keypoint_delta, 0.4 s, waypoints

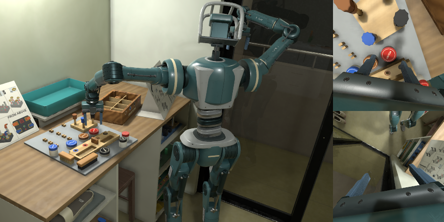R 455 397 1790, 0 100 0, -97 0 -25, 110. L -344 782 1437, 1 100 0, 96 -1 26, 69. Base. Camera 869, 3 43 90, 100 -7 0

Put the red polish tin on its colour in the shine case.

R500500500 L501551501500501499500500499 B500500500
